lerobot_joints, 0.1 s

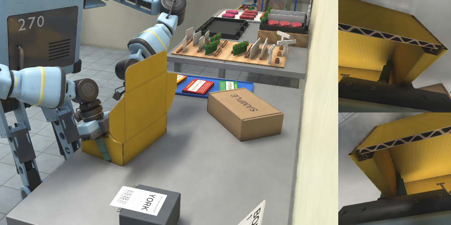R joints 80 24 -101 94 -138 63 -107, 486 -66 22, 38 8 -92, -22 98 0, 9. L joints 91 30 -118 108 -138 72 -73, 434 170 21, 37 16 -91, -21 97 9, 20. Torso joints 489. Base. Camera 1293 -691 659, -60 67 -44, 73 68 2
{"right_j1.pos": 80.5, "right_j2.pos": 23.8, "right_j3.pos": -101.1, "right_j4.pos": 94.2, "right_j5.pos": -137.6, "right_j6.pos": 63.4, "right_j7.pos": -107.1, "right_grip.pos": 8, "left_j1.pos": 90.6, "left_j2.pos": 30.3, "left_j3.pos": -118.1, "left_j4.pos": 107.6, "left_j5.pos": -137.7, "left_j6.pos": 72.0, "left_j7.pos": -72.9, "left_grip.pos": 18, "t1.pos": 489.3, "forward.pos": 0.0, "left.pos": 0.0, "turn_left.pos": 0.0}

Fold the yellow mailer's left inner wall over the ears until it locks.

{"right_j1.pos": 80.0, "right_j2.pos": 24.3, "right_j3.pos": -101.7, "right_j4.pos": 94.1, "right_j5.pos": -139.3, "right_j6.pos": 62.3, "right_j7.pos": -107.0, "right_grip.pos": 7, "left_j1.pos": 89.7, "left_j2.pos": 28.8, "left_j3.pos": -118.7, "left_j4.pos": 105.9, "left_j5.pos": -140.1, "left_j6.pos": 72.9, "left_j7.pos": -71.2, "left_grip.pos": 18, "t1.pos": 487.3, "forward.pos": 0.0, "left.pos": 0.0, "turn_left.pos": 0.0}
